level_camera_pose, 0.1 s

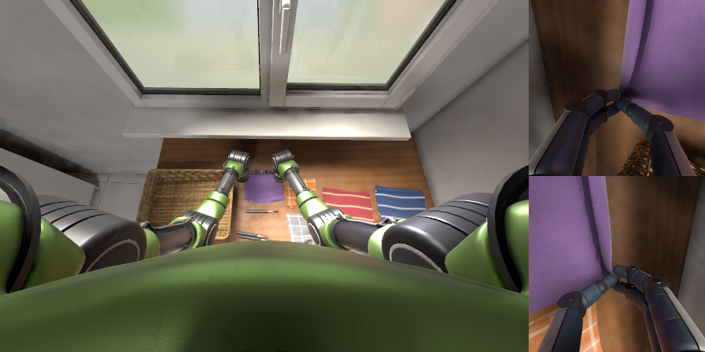R 76 977 409, 0 87 50, 0 -50 87, 0, tips 0 -8 144, 12 3 147, -12 -1 144. L -105 976 410, 0 87 49, 0 49 -87, 0, tips 0 7 146, 12 -4 146, -12 -2 147. Base. Head 0 69. Camera 1016, 0 93 36, 100 0 0
R519744352500587550500450587000t500500500i500500500m500500500 L474744352500587549500549413000t500500500i500500500m500500500 B500500500 E500500

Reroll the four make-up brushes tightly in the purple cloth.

R519746354t500520489i500483491m500488494 L474746355500587550500550413000t500476487i500517491m500518491
